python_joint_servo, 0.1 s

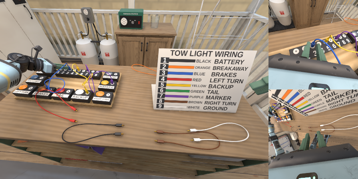R joints 129 81 -86 108 -54 84 -149, 425 -342 1119, 10 58 -81, 3 -82 -58, 26. L joints 96 53 -76 43 -47 48 113, 707 497 946, 70 -44 -57, -54 -84 -1, 21. Torso joints 436. Base. Head 5 47. Camera 178 6 1347, 68 6 -73, 8 -100 0
right.servo_j([2.247, 1.415, -1.509, 1.893, -0.944, 1.460, -2.596])
right.gripper.move(0.026)
left.servo_j([1.671, 0.930, -1.334, 0.752, -0.817, 0.831, 1.973])
left.gripper.move(0.021)
torso.move(0.436)
base.move(0.000, 0.000, 0.000)
head.move(0.083, 0.822)

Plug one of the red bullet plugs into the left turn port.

right.servo_j([2.245, 1.415, -1.511, 1.890, -0.944, 1.460, -2.599])
left.servo_j([1.761, 1.021, -1.368, 0.880, -0.882, 0.867, 2.069])
